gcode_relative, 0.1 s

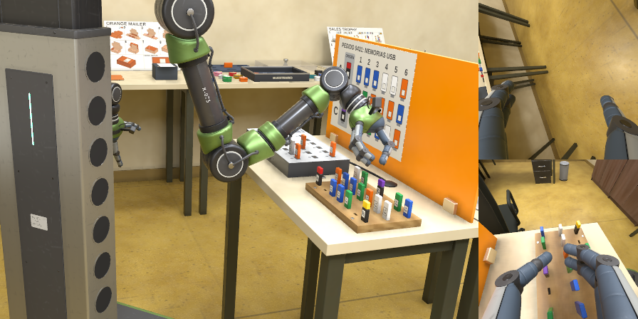R 223 -671 882, -69 -37 -62, -54 83 10, 17, tips 0 -18 146, 12 17 146, -12 16 146. L 509 220 700, 72 0 -69, -69 0 -72, 126, tips 0 75 145, 12 -74 147, -12 -74 147. Base. Camera -1029 -807 1263, 89 34 -31, 38 -93 5

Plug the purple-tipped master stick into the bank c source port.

T1 G91 G1 X4.0 Y-3.9 Z-12.0 A0.0 B0.0 C0.0 S17.4
